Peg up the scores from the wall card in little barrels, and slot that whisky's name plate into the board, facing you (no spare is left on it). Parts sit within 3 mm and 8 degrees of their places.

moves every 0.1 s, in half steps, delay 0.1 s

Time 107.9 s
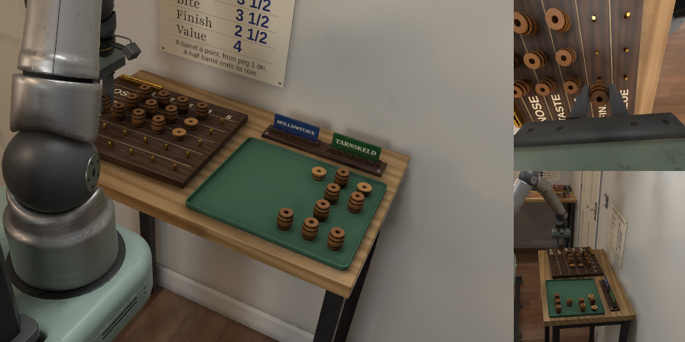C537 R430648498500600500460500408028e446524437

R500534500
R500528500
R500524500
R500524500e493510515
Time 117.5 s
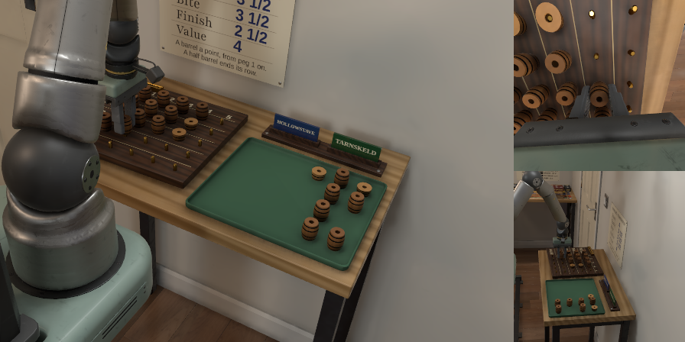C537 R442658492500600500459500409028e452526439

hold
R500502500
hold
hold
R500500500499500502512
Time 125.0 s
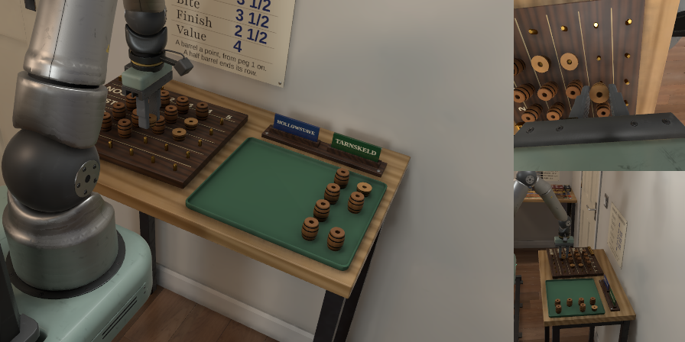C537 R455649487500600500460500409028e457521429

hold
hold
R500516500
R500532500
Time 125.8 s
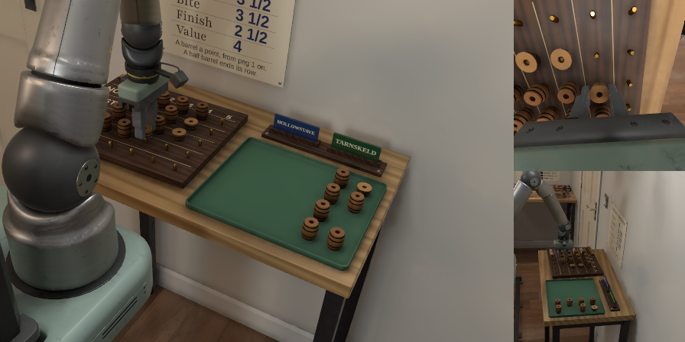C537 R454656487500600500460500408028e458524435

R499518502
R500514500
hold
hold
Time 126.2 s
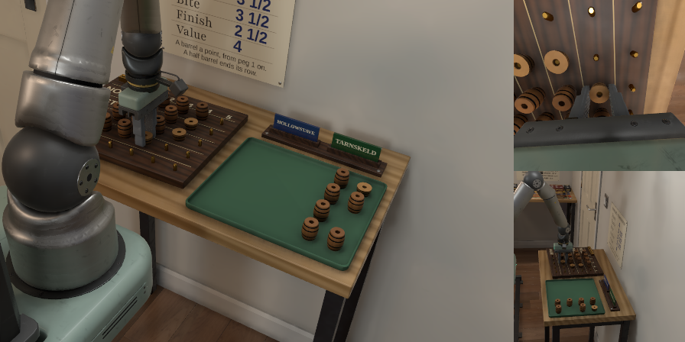C537 R454661487500600500460500408028e458526438

hold
R500500500500500500511
hold
hold
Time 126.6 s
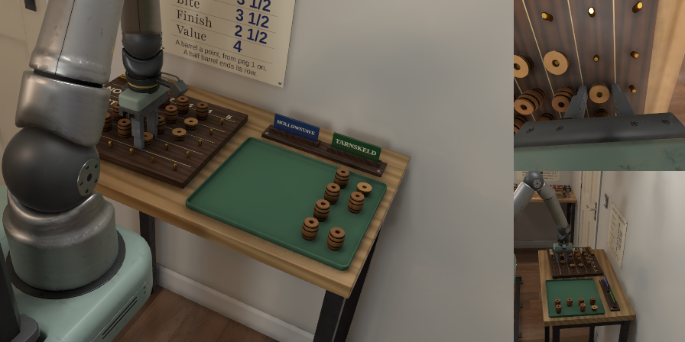C537 R454661487500600500460500408039e458526438

hold
R500492500
R500478500
R501462498
R504450498
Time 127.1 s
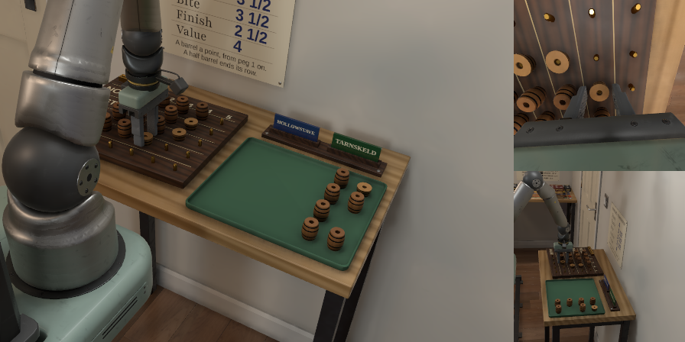C537 R454659487500600500460500408039e458525436

R520452490500500500506
R546468477
R568482464
R584492457
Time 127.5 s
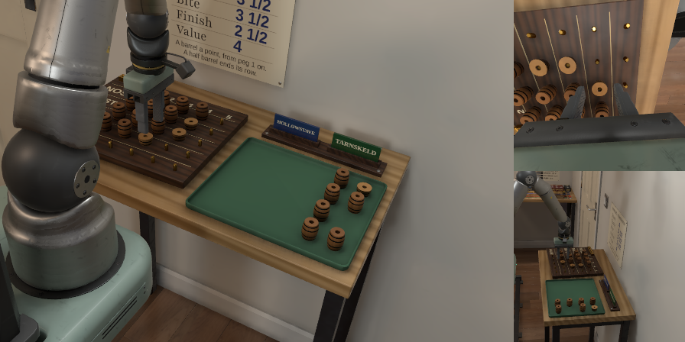C537 R457650485500600500460500408045e458520427

R591496454
R592500453
R592500453
R592500453e522498479
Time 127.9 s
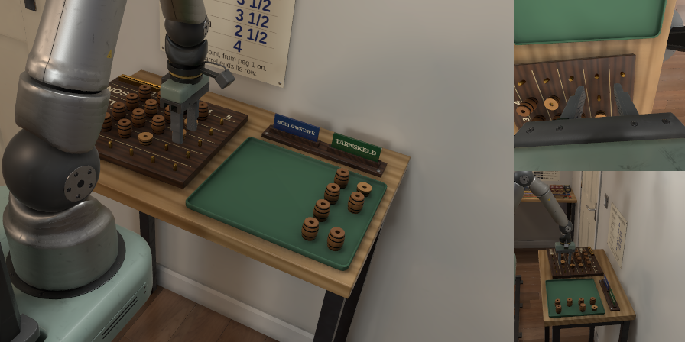C537 R478648475500600500460500408045e465519420

R592500453e523500480
R591500452e530502481
R594500451
R592500453
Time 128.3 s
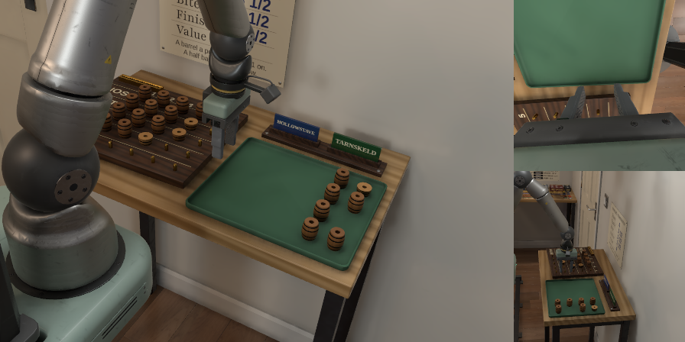C537 R499648464500600500460500408045e471519415

R592500453
R592500453
R591504452
R592508453
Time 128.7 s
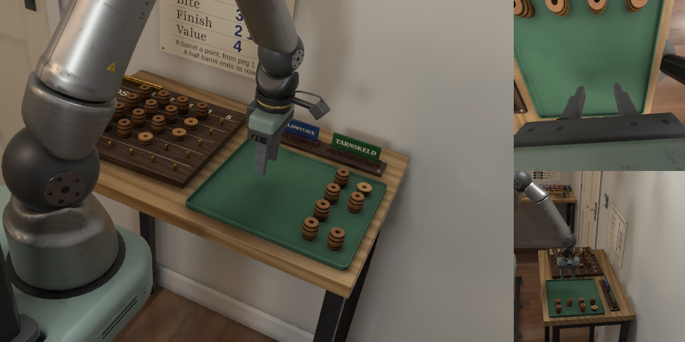C537 R519648454499600500460500408045e479520411

R587514456
R579520460
R563524468
R543524478
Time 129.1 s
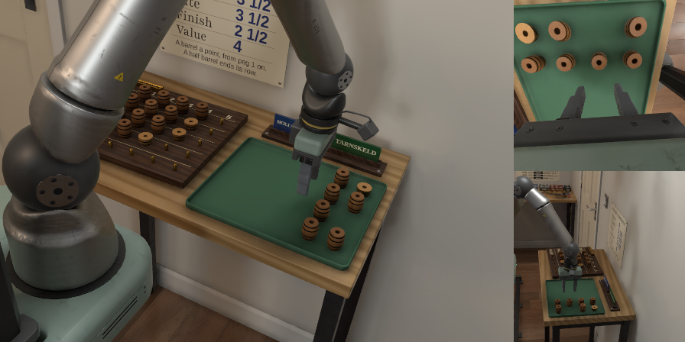C537 R539651444499600500460500408045e490525408

R524518488
R509508495
hold
hold
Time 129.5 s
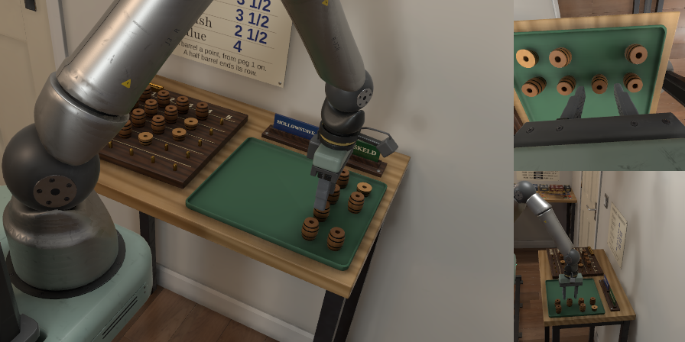C537 R545655441500600500460500408045e495528408

hold
R500516500
R500534500
R500538500
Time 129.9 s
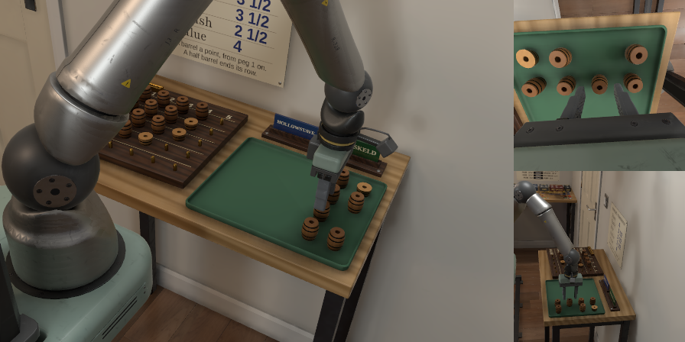C537 R545656441500600500460500408045e496529408

R500532500
R500522500
R500514500
hold
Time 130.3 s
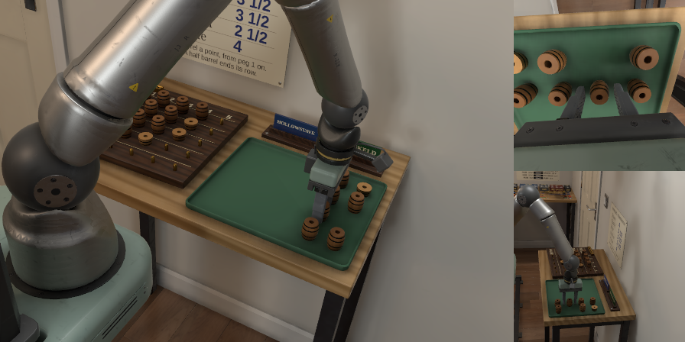C537 R545663441500600500460500408045e500532410

hold
hold
R500500500500500500460
R500500500500500500460
R500500500500500500460
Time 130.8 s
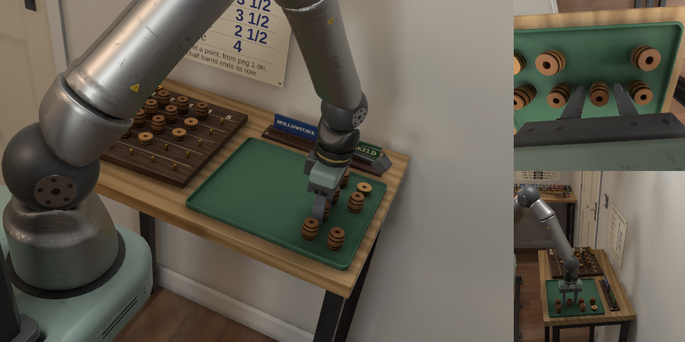C537 R545664441500600500460500408045e500533410

R500500500500500500490
R500492500500500500490
R500476500500500500490
R497458500
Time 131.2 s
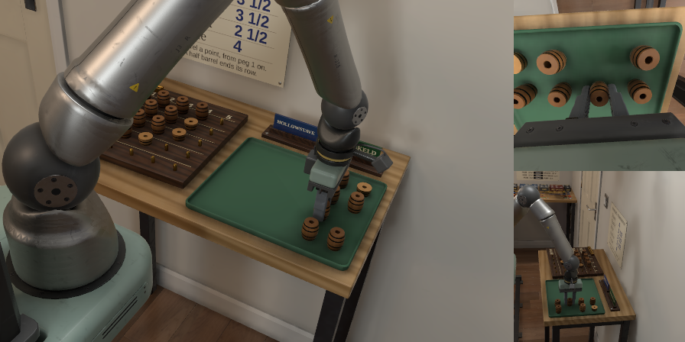C537 R545663441500600500460500408028e500532410

R492442504
R474438510
R450444519
R425458528
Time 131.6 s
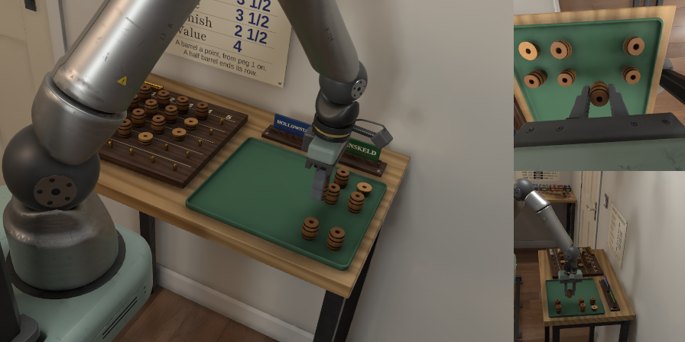C537 R541650442500600500460500408028e492526407

R410474534
R403488536
R401496539
R401500539
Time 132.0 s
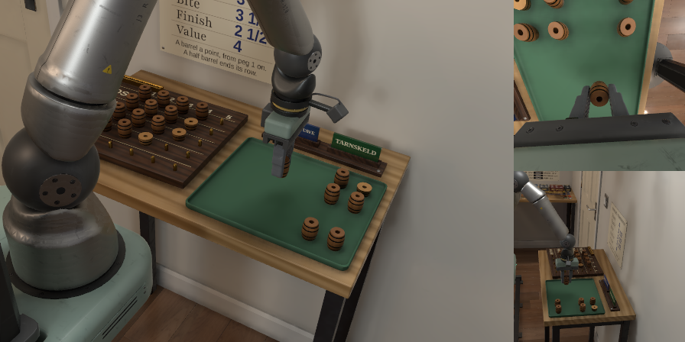C537 R521645450500600500460500408028e479519407

R401500537
R401500537
R402500538
R402500538
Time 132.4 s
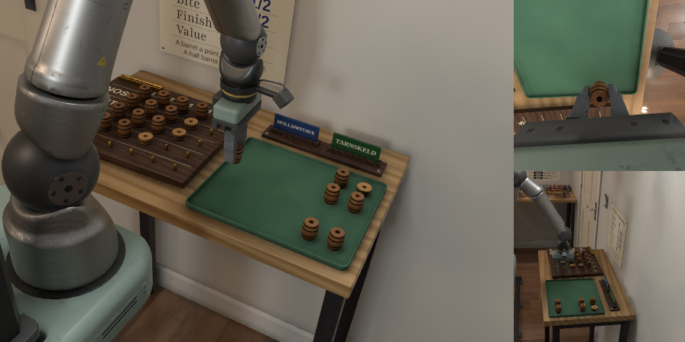C537 R499645458500600500460500408028e469516410

R402500538
R402500538
R401500539
R399500538
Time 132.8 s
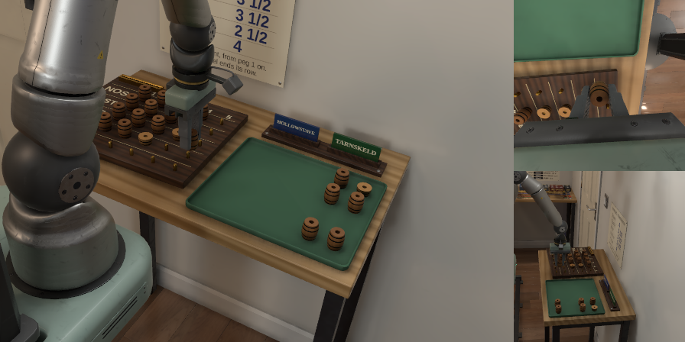C537 R477645466500600500460500408028e462515412

R401500537
R402500538
R402500538
R402502538
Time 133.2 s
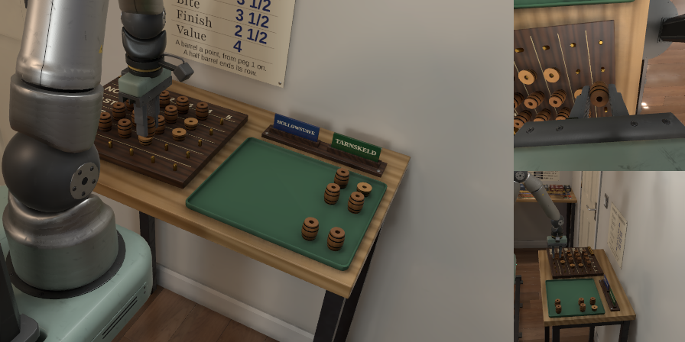C537 R455645475500600500460500408028e456516417

R402504538
R406508536
R414510532
R432512526
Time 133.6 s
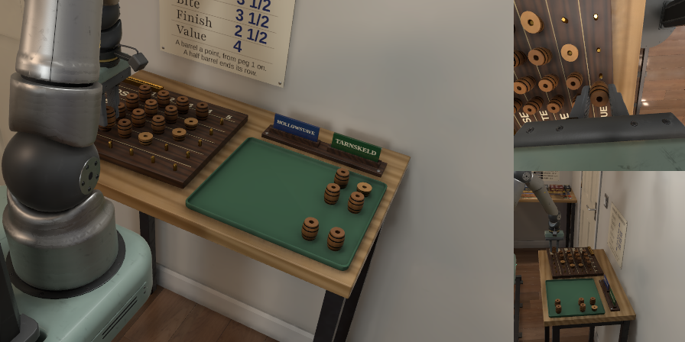C537 R434646483500600500460500408028e450518425

R452512519
R474508510
hold
hold
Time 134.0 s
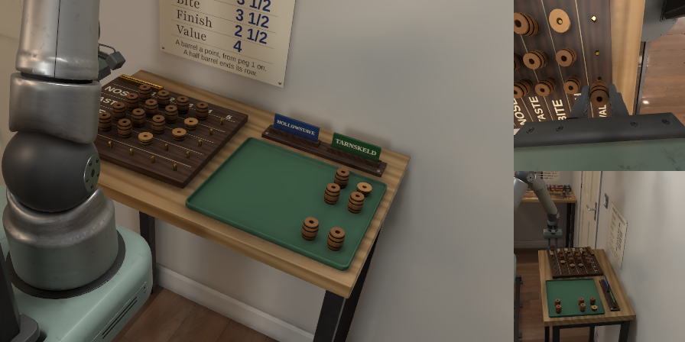C537 R425648486500600500460500408028e446521431

R500500500
hold
R500510500
R500524500
R500532500
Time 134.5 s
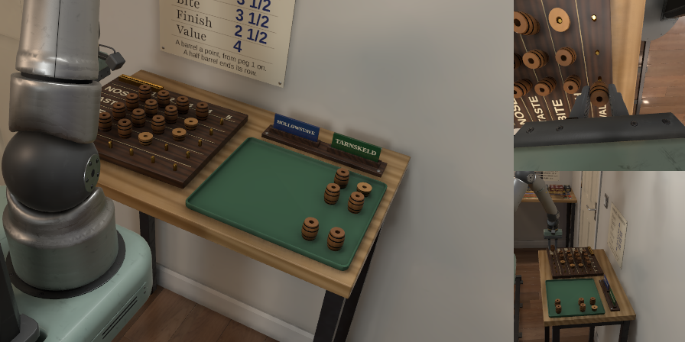C537 R425649486500600500460500408028e446521432

R500530500
R500528500
R500524500
R500520500
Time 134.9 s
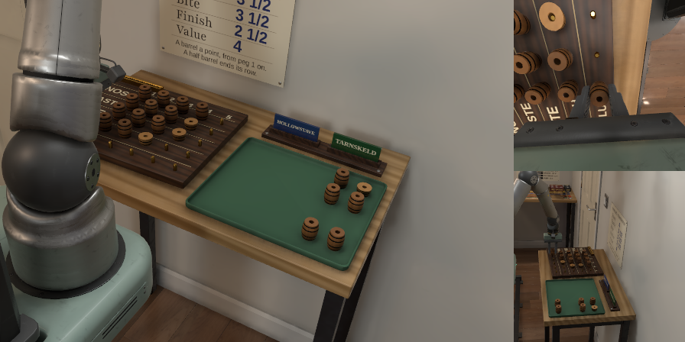C537 R425656486500600500460500408028e446524437

R500516500
R500510500
R500504500
hold
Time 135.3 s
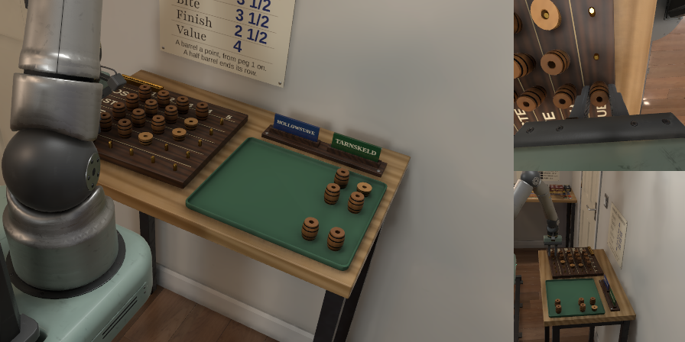C537 R425659486500600500460500408028e445526440

hold
R500500500500500500512
hold
hold
hold
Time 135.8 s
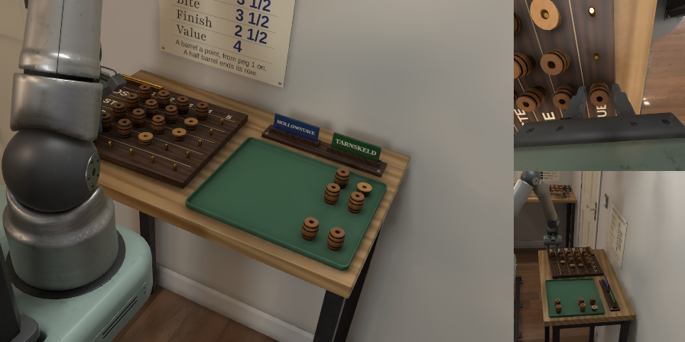C537 R425660486500600500460500408040e445526440

R500494500
R500482500
R503468500
R506456499
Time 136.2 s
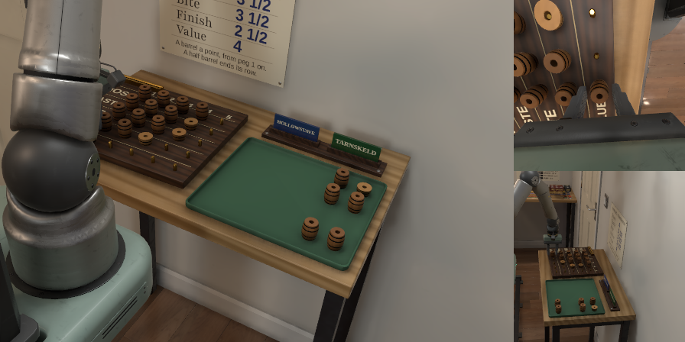C537 R425657486500600500460500408040e446525438

R522456492500500500506
R549470482
R574482474
R590490466
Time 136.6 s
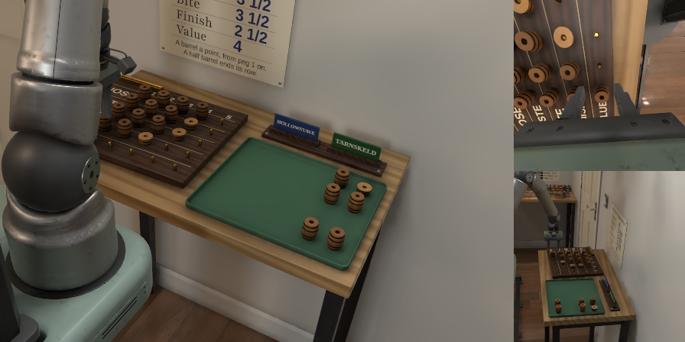C537 R433649483500600500460500408046e449520430

R598496462
R599500461
R599500458
R597500456
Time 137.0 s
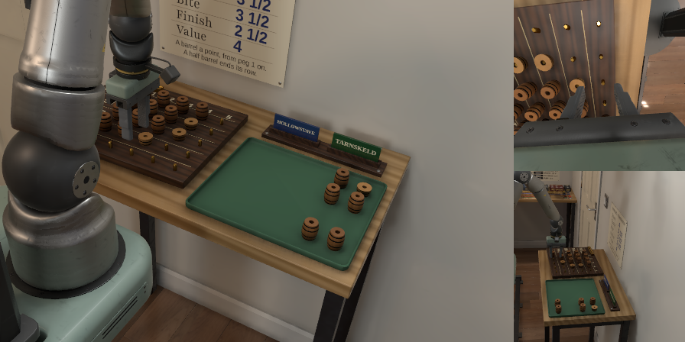C537 R451648476500600500460500408046e456517421

R597500456
R596500455
R595500452
R595500452
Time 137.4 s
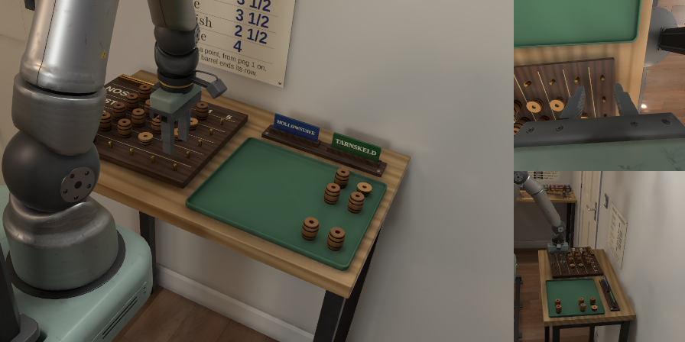C537 R475648465499600500460500408046e462516415

R594500451
R592500450
R592500450
R592500447
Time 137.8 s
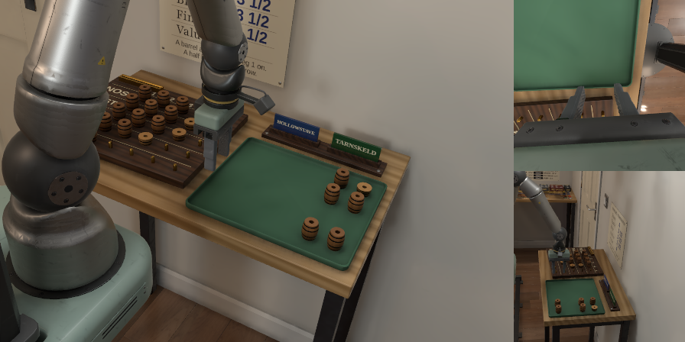C537 R496648454500600500460500408046e468516409

R591500444
R591498444
R590502443
R588508442
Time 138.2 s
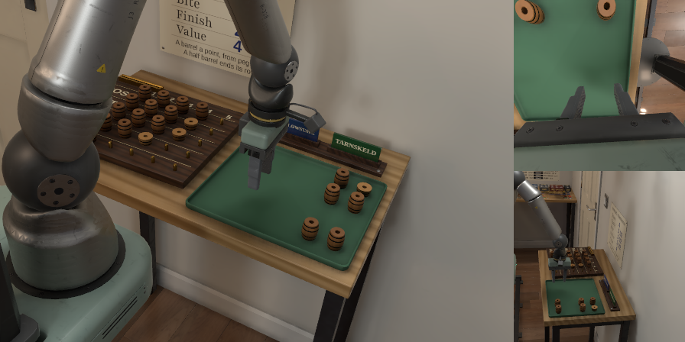C537 R516648442500600500460500408046e476517404

R584514444
R576520448e543520493
R559524457e538520497
R539524472e534516496
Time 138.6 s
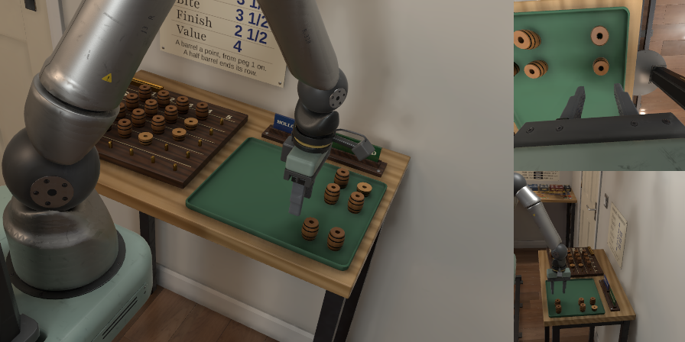C537 R534651430499600500460500408046e486521401

R524518483
hold
hold
hold
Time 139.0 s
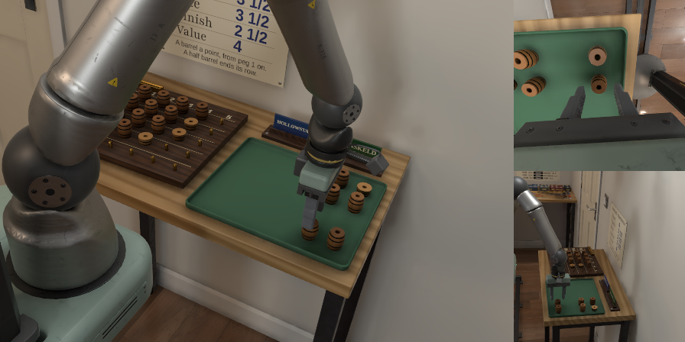C537 R538655427500600500460500408046e491524400

hold
R500518500
R502534501
R502538501
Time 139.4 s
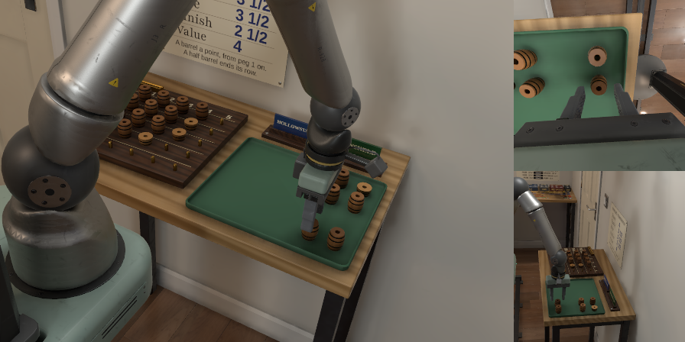C537 R538656427500600500460500408046e492524401

R500532500
R498522499
R500512500
R500504500
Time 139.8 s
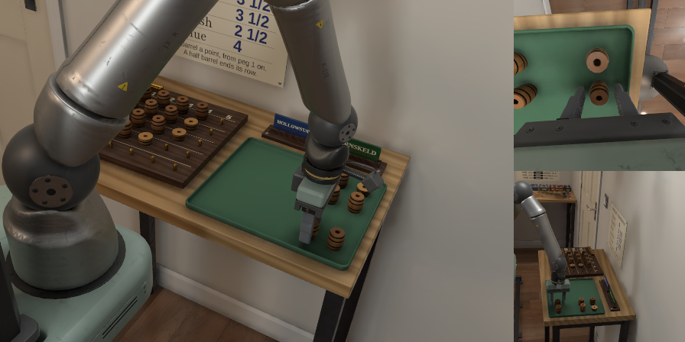C537 R538663427500600500460500408046e497528403

hold
hold
R500500500500500500460
R500500500500500500460
R500500500500500500460
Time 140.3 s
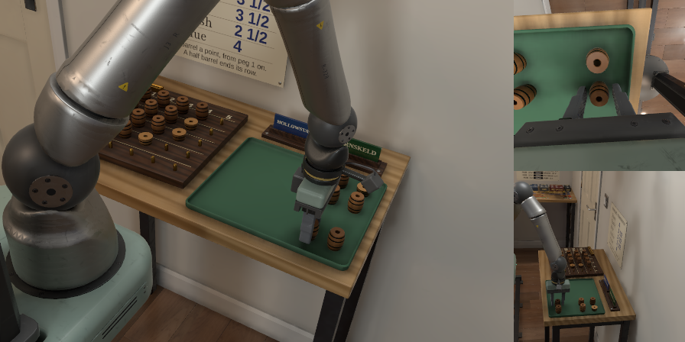C537 R538664427500600500460500408029e497528403

hold
R500492500
R500476500
R496458502
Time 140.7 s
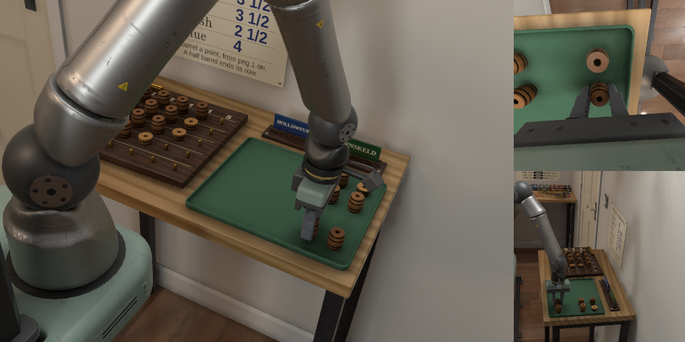C537 R538662427500600500460500408028e497528403

R492444507
R478440516
R455444531
R436456546
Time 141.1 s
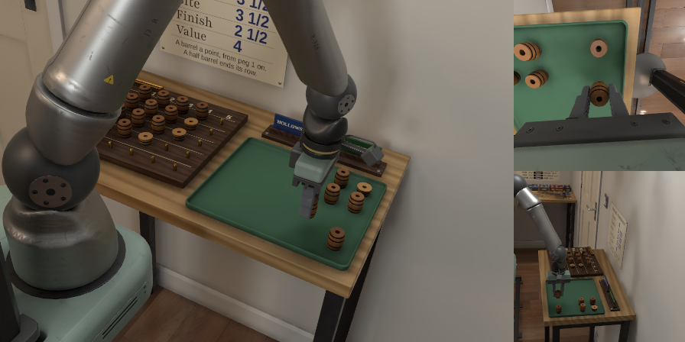C537 R535650430500600500460500409028e488522400

R423474557
R415490558
R412496558
R411500555
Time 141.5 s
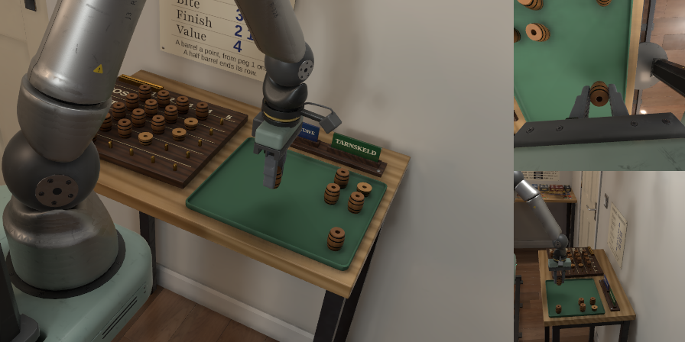C537 R517645442500600500460500408028e476517403

R411500555
R410500554
R409500551
R410500551
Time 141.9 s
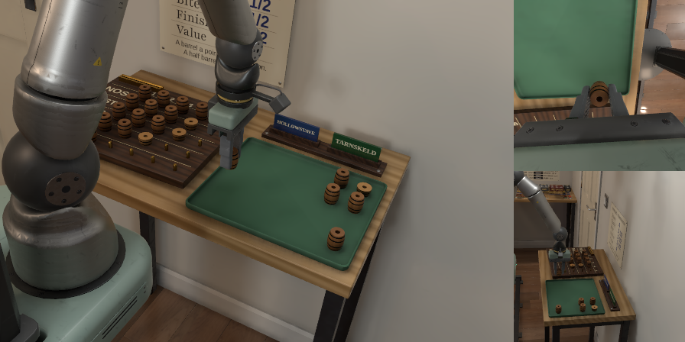C537 R497645454500600500460500408028e468515407

R409500548
R408502547
R406502546
R404500545
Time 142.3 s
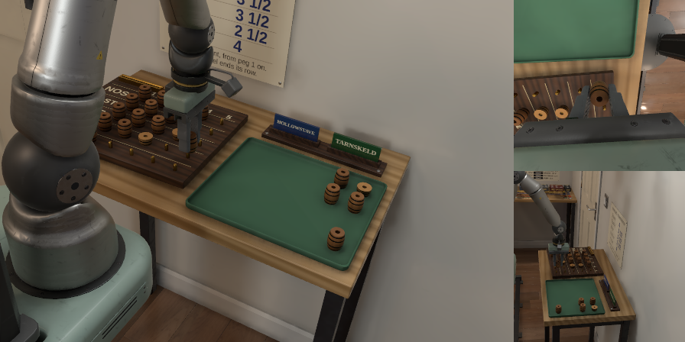C537 R477645464500600500460500408028e462515411

R406500543
R405502540
R404504539
R408506537
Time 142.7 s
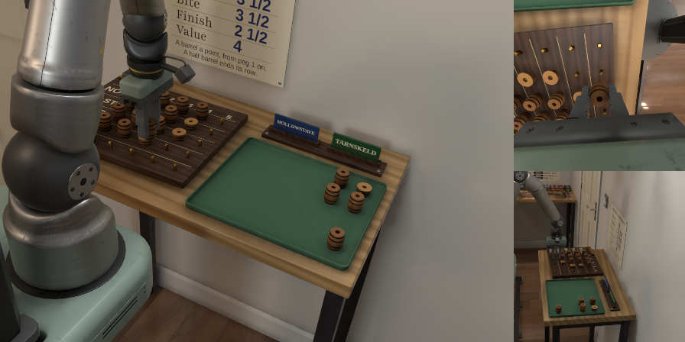C537 R456646474500600500460500408028e457516417

R416510533
R434512527
R454512517
R475508509
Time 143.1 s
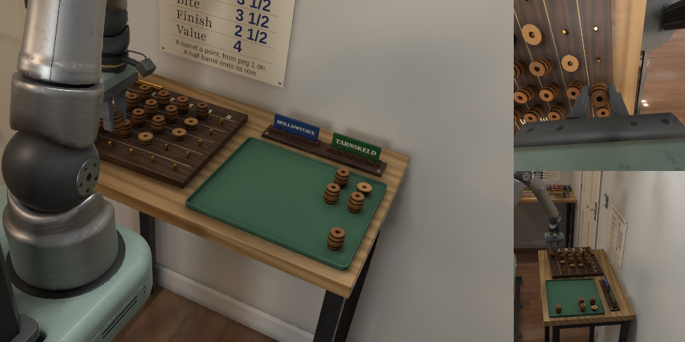C537 R439648480500600500460500408028e452518425

R490504503
hold
hold
R500514500
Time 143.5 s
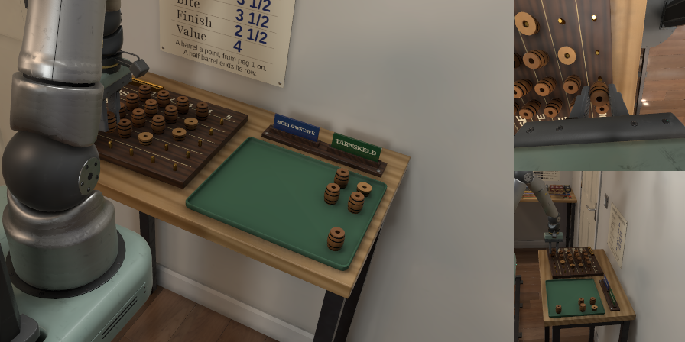C537 R437649481500600500460500408028e451519427

R500530500
R503534500
R501528498
R498524499
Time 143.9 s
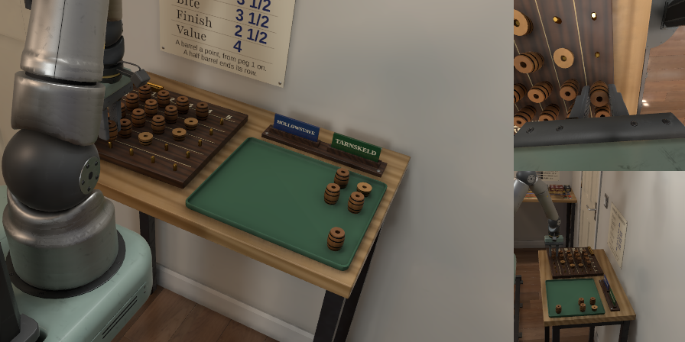C537 R437654481500600500460500408028e452521431

R500522500
R502518501
R502512501
R500506500
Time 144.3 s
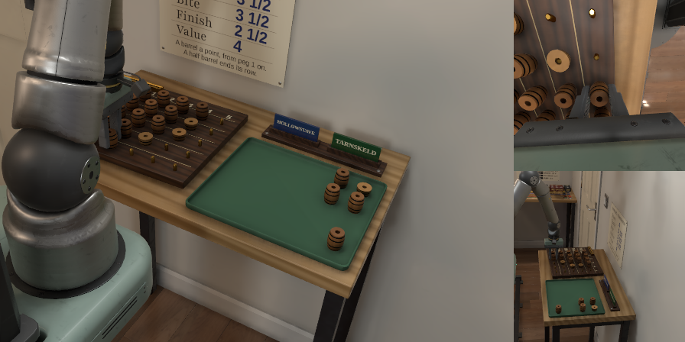C537 R437659481500600500460500408028e452523435

hold
hold
R500500500500502500512
hold
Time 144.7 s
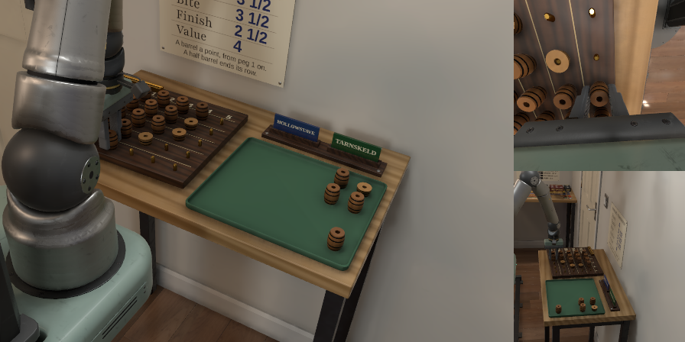C537 R437659481500600500460500409028e452524435

hold
hold
hold
R500488500
R502474501
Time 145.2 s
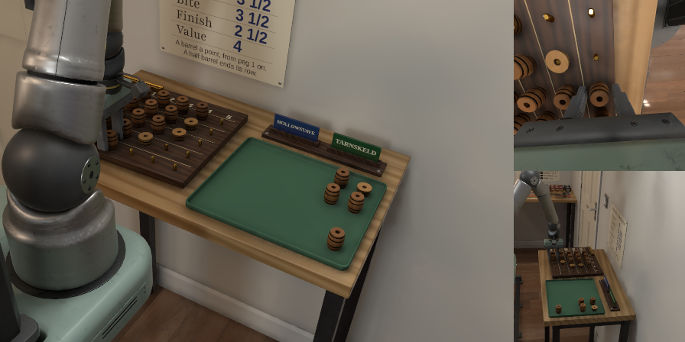C537 R437659481500600500459500409040e452524435

R503460500
R510456497500500500506
R537464491
R565476485
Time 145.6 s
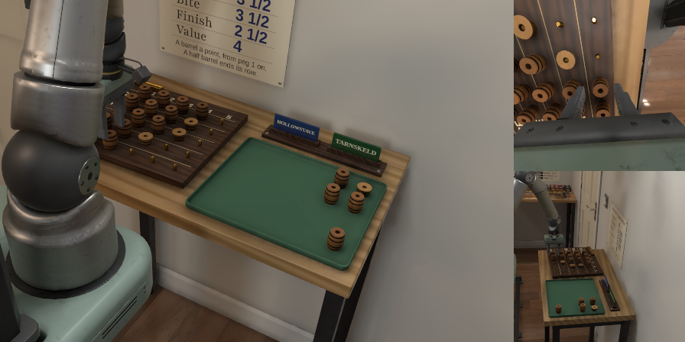C537 R439651480500600500459500409046e452520429

R589488480
R600494476
R604498474
R605498475
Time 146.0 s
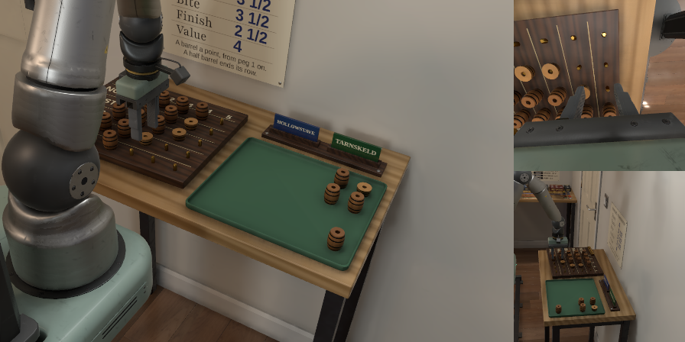C537 R459648476500600500459500409046e458518421

R605500475
R605500475
R605500475
R605500475
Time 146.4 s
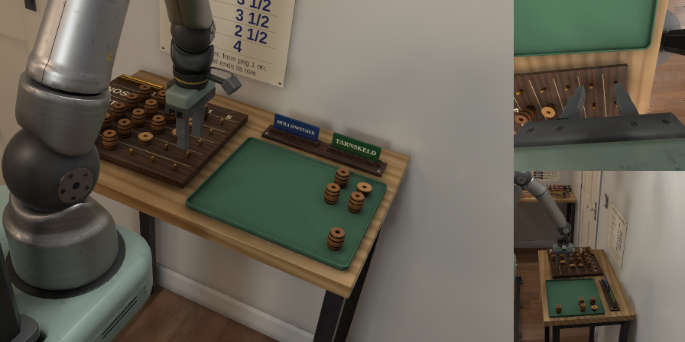C537 R482648470500600500459500409046e466518417

R605500475
R604500474
R604500474
R605500475
